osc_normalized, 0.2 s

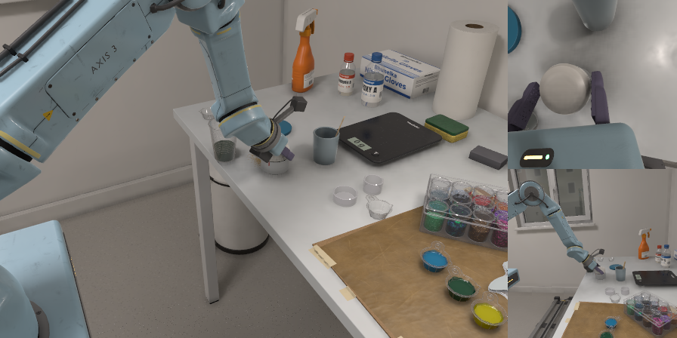R 644 276 811, 65 18 -74, 26 -97 0, 72. Camera 204 -439 1327, 38 74 -55, 89 -46 -1

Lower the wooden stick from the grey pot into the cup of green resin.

[0.101, -0.049, 0.226, 0.055, 0.026, 0.060, -0.83]
